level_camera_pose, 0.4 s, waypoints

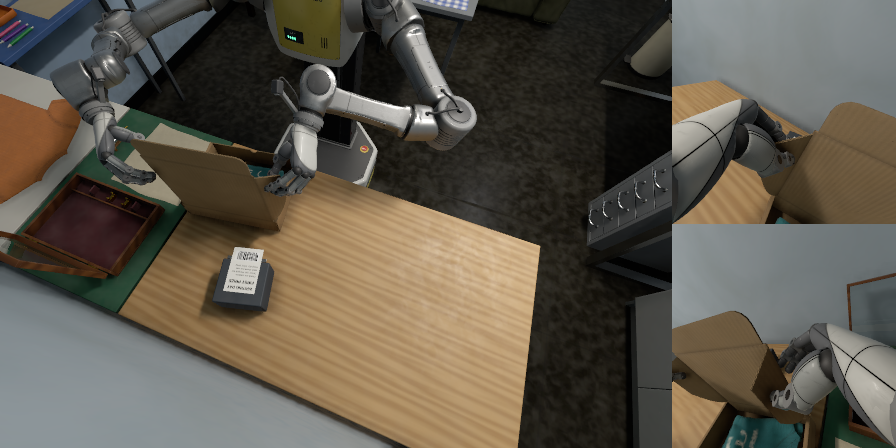R -418 591 426, 80 57 -18, -22 0 -98, 36, tips 14 24 134, 25 76 135, 6 76 135, -11 77 132. L -138 583 370, -69 64 -33, -43 0 90, 0, tips 17 -43 134, 25 -56 135, 6 -57 136, -12 -58 131. Base. Camera 812, 1 90 43, 100 -1 0
R395648357580557482478500402036t500500500i500500500m500500500r500500500 L466646342431564467457500590000t500500500i500500500m500500500r500500500 B500500500

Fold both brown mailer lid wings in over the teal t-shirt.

R398648356580557482478500403023t501511497i499494498m500497499r500499500 L465646342431564467457500590000t501479492i497512495m499507497r500502499
